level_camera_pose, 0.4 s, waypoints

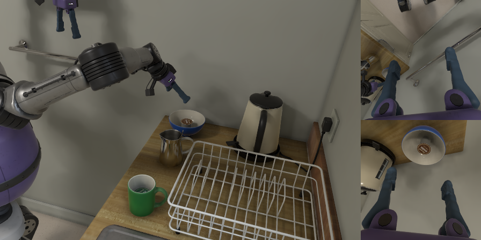R 17 505 1059, 51 78 35, -57 0 82, 100. L -395 319 1143, 0 100 0, -73 0 68, 100. Camera 698, 3 51 86, 100 -6 0
R504626515551578535443500582100 L401580536500600500427500568100

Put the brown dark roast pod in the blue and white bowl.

R504629515551579535443500582100
